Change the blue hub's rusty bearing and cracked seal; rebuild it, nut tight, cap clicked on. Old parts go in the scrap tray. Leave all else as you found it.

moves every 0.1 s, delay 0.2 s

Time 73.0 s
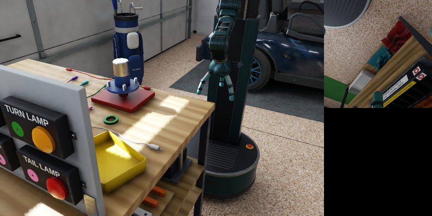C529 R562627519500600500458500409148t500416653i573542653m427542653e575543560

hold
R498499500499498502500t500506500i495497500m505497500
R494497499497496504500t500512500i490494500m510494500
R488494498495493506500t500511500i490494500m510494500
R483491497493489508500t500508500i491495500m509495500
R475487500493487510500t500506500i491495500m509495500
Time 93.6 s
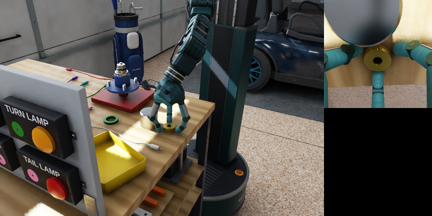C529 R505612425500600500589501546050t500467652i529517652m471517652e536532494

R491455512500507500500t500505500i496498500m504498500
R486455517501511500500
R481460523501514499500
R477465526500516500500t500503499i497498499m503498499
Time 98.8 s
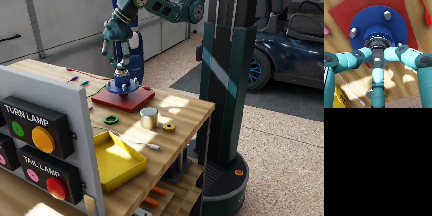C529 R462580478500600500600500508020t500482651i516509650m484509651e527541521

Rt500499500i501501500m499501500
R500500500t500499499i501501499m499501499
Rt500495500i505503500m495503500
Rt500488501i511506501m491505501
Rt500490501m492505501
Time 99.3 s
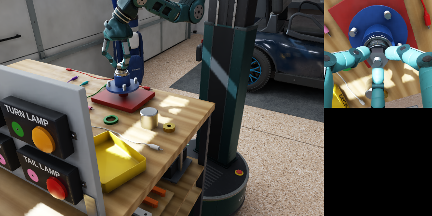C529 R462580478500600500600500508026t500478651i518510651m481511651e527541522

Rt500494501m494503501
hold
hold
hold
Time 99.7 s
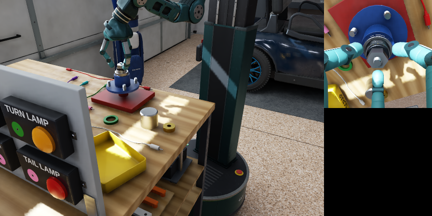C529 R462580478500600500600500508047t500468652i528516652m473516652e527541521

hold
R504500507
R507499511
R509499500
R511500486
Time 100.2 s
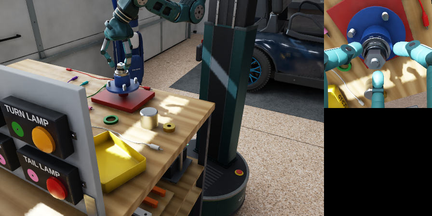C529 R462580479500600500600500508049t500467652i529517652m472516652e528541522

R516500481
R521500486
R524500499
R522500513t500506499
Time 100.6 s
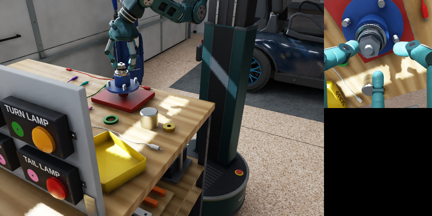C529 R468580475499600500600501508052t500462653i529517652m472516652e530542522

R512500524501500500500t500507498
R498500531t500506498
R482499522
R474501507t500497501
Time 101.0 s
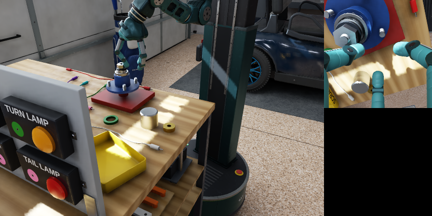C529 R475579479499600500600501509046t500471651i529517652m472516652e535543526

R478501489t500496502
R488500476t500493502
R503500472t500494502
R517500478
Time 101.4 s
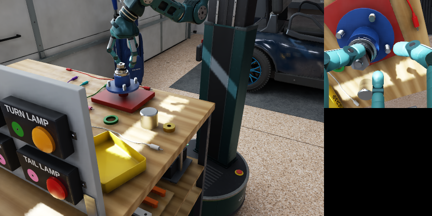C529 R466579482500600500600500508049t500468652i529517652m472516652e532543525

R525499494
R524499509t500505499
R514500522t500506499
R501500529t500506499
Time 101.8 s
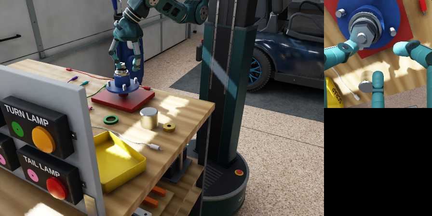C529 R472579474499600499600501509053t500461654i529517652m472516652e532542522

R486500525
R476500512t500496501
R476501494t500494501
R483501479t500493501
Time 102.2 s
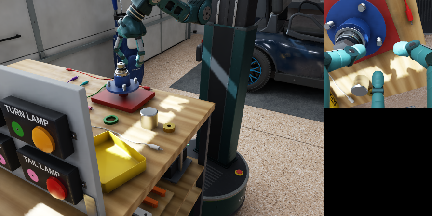C529 R472579483499600500600501509045t500473651i529517652m472516652e535544527

R498500473t500493501
R513500476
R523499489
R525499504t500504500
